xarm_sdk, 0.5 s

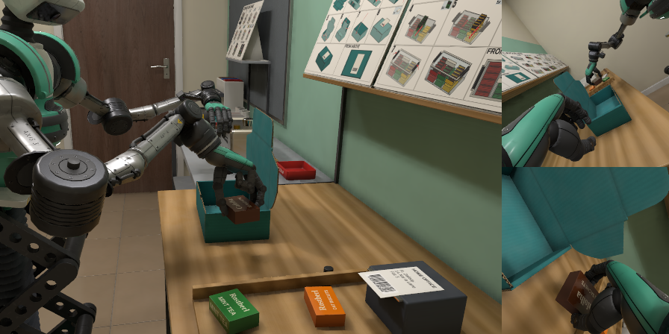R 504 -207 120, 7 -37 -93, 98 20 0, 51, tips 15 13 125, 24 79 125, 6 79 125, -10 43 56, -22 42 51. L 526 277 171, -2 -50 -87, -7 87 -49, 21, tips 15 -29 124, 21 -65 125, 4 -65 125, -13 -66 122, -28 -67 109. Base. Camera 313 -1041 459, 24 93 -28, 97 -24 3
right.set_servo_cartesian([504.0, -207.3, 120.4, -179.9, 21.9, 101.6])
right.set_gripper_position(449)
right.move_thumb(15.1, 13.4, 124.5)
right.move_index(23.6, 79.0, 125.2)
right.move_middle(6.1, 79.2, 125.4)
right.move_ring(-9.8, 43.4, 55.7)
right.move_little(-22.1, 41.7, 51.1)
left.set_servo_cartesian([525.6, 277.2, 170.5, -150.3, -2.8, -177.3])
left.set_gripper_position(187)
left.move_thumb(14.8, -28.6, 124.2)
left.move_index(21.1, -64.5, 124.9)
left.move_middle(4.2, -64.8, 125.1)
left.move_ring(-12.7, -65.7, 121.9)
left.move_little(-27.6, -67.2, 109.0)
base.move(0.0, 0.0, 0.0)

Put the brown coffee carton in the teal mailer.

right.set_servo_cartesian([508.3, -70.0, 117.1, -179.8, 22.2, 93.1])
right.set_gripper_position(318)
right.move_thumb(16.7, 36.5, 120.4)
right.move_index(22.6, 66.8, 123.6)
right.move_middle(5.9, 66.8, 122.6)
right.move_ring(-9.9, 42.7, 55.8)
right.move_little(-21.8, 41.7, 51.1)
left.set_servo_cartesian([525.7, 277.4, 170.5, -150.3, -2.8, -177.2])
left.move_thumb(15.4, -28.5, 124.2)
left.move_index(21.1, -64.0, 124.9)
left.move_middle(4.5, -65.0, 124.8)
left.move_little(-27.3, -66.9, 108.7)
